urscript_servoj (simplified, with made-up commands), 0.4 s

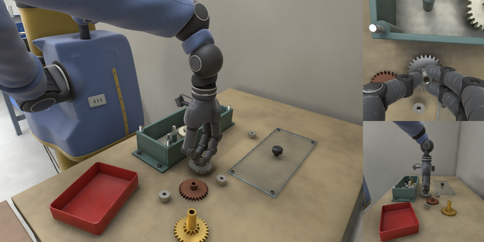R joints 136 22 -119 112 -67 36 86, 666 -50 868, -1 -1 -100, 0 100 -1, 5, tips 0 -13 175, 15 13 177, -15 15 178. Torso joints 353. Base. Camera 1000 -501 1283, -58 65 -48, 74 67 0
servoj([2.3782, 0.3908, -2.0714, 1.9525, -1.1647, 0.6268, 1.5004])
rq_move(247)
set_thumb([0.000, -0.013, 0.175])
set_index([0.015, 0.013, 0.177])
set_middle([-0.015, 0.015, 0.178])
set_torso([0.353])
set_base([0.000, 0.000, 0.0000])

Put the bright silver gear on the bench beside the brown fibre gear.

servoj([2.3676, 0.3934, -2.0764, 1.9622, -1.1528, 0.6089, 1.5097])
rq_move(255)
set_thumb([0.000, -0.010, 0.174])
set_index([0.015, 0.010, 0.176])
set_middle([-0.015, 0.010, 0.176])
set_base([0.000, 0.000, -0.0001])
